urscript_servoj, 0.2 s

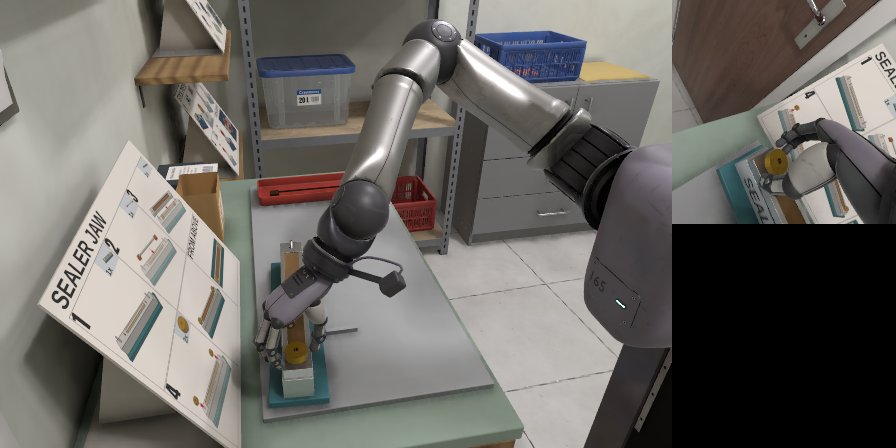R joints 130 34 44 115 73 39 -109, 509 -45 88, 0 0 -100, 95 30 0, 37, tips 13 14 104, 20 64 105, 6 64 105, -8 34 55. Torso joints 707. Base. Camera 525 413 544, -13 -85 -51, -99 16 -1
servoj([2.2625, 0.5955, 0.7756, 1.9985, 1.2801, 0.6890, -1.9084])
rq_move(138)
set_thumb([0.013, 0.014, 0.104])
set_index([0.020, 0.064, 0.105])
set_middle([0.006, 0.064, 0.105])
set_ring([-0.008, 0.034, 0.055])
set_torso([0.707])
set_base([0.000, 0.000, 0.0000])

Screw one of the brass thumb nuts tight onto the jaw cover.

servoj([2.2639, 0.5942, 0.7769, 2.0013, 1.2765, 0.6974, -1.8909])
rq_move(164)
set_thumb([0.013, 0.019, 0.104])
set_index([0.020, 0.060, 0.105])
set_middle([0.006, 0.059, 0.105])
